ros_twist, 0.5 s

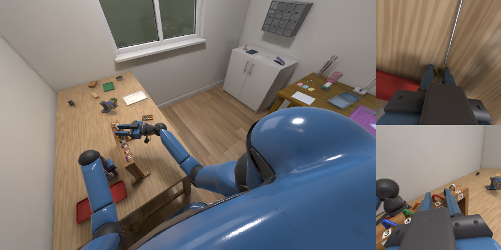R 651 45 995, 53 85 0, 85 -53 0, 36. L 538 191 792, 0 0 -100, 16 -99 0, 26. Base. Head -33 50. Camera 95 -42 1537, 54 -35 -77, -54 -84 0

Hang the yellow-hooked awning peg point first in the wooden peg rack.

right_twist: {linear: {x: -0.004, y: -0.014, z: 0.007}, angular: {x: 0.00, y: 0.00, z: 0.00}}
right_gripper: {position: 0.035}
left_twist: {linear: {x: 0.007, y: -0.004, z: 0.030}, angular: {x: -0.06, y: -0.02, z: 0.07}}
left_gripper: {position: 0.000}
cmd_vel: {linear: {x: 0.000, y: 0.000}, angular: {z: 0.000}}
head: {pan: 0.00, tilt: 0.00}
